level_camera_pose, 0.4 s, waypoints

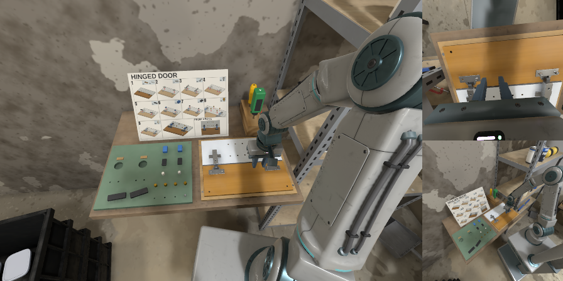R 182 621 399, 0 100 0, -100 0 -8, 26. Base. Camera 687, 0 77 64, 100 0 0
R545655350500600500400500492026 B500500500

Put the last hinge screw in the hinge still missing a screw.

R510655337500600500400500492026
